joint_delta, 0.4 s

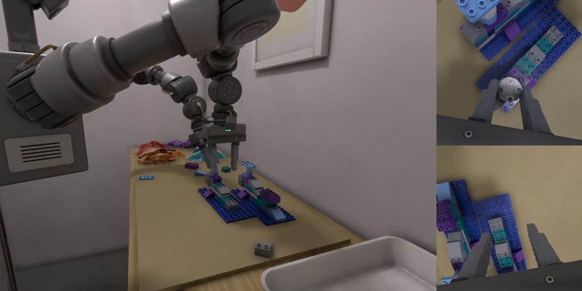R joints 123 48 -120 124 -74 16 89, 439 -329 166, 0 0 -100, -96 29 0, 49. L joints 109 -13 -117 79 -41 15 -63, 525 -169 126, 11 -36 -93, -96 -28 -1, 31. Torso joints 658. Base. Camera 23 -813 361, 62 76 -20, 77 -63 -1

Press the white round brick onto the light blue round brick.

R498500499494500501494500 L484493491486505498492469 B500500500
